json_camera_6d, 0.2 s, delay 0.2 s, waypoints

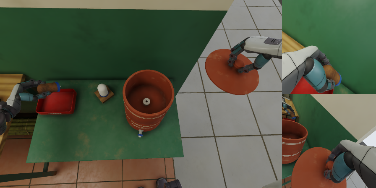R 381 -113 617, -8 37 92, -65 -72 23, 19, tips 22 37 153, 29 77 154, 6 75 154. L -493 -26 796, 67 -22 71, 62 69 -37, 43, tips 20 -25 153, 30 -89 155, 5 -87 154. Camera 925, 4 -42 -91
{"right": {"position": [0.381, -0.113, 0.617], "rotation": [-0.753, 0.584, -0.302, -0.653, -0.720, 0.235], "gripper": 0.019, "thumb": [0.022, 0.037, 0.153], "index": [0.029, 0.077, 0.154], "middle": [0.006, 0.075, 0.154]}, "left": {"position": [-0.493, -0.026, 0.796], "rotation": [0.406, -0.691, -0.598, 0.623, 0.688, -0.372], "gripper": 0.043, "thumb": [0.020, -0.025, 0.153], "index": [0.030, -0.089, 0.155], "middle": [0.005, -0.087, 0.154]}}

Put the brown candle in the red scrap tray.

{"right": {"position": [0.381, -0.114, 0.614], "rotation": [-0.756, 0.581, -0.301, -0.649, -0.724, 0.233], "gripper": 0.004, "thumb": [0.022, 0.052, 0.148], "index": [0.029, 0.068, 0.151], "middle": [0.007, 0.072, 0.153]}, "left": {"position": [-0.497, -0.007, 0.836], "rotation": [0.380, -0.671, -0.637, 0.642, 0.687, -0.340], "gripper": 0.029, "thumb": [0.023, -0.056, 0.145], "index": [0.030, -0.067, 0.149], "middle": [0.006, -0.078, 0.151]}}
